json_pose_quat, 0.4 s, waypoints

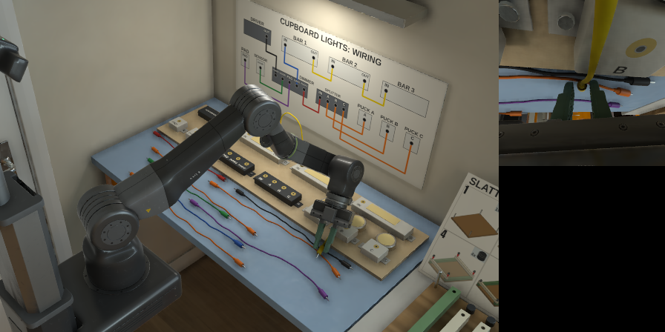R 542 -287 22, -61 -16 -78, 26 -97 0, 21. Camera -469 -955 1233, 57 54 -61, 69 -72 1
{"arm": {"position": [0.542, -0.287, 0.022], "rotation": [0.044, 0.935, 0.123, -0.330], "gripper": 0.021}}

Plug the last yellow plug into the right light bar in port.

{"arm": {"position": [0.542, -0.287, 0.023], "rotation": [0.043, 0.935, 0.121, -0.330], "gripper": 0.000}}
